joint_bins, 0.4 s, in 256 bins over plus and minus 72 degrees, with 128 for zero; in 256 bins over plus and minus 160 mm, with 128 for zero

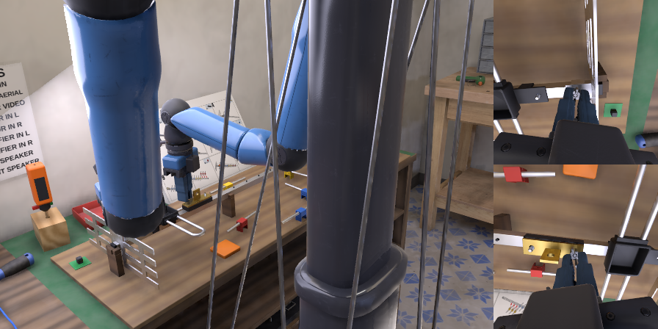R joints -9 7 95 0 -103 172, 477 -153 129, 0 0 -100, -30 95 0, 8. L joints -25 12 88 0 -99 -171, 470 35 117, 0 -1 -100, 28 96 -1, 9. Torso joints 829. Base. Camera -421 512 666, 65 -65 -38, -72 -69 -4

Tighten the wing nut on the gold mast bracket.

128 128 133 128 123 126 26 128 129 135 128 120 130 26 128 128 128 128
